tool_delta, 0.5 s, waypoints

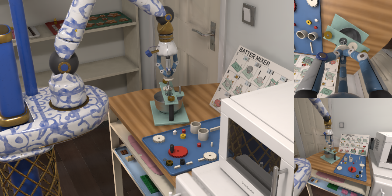R 59 749 1691, 3 100 0, -7 0 100, 2, tips 0 -8 146, 7 4 145, -9 6 146. Base. Camera 1753, -2 45 89, 100 4 0

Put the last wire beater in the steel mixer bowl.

R501500512500500500498t500511494i486493491m515489489 B500500500
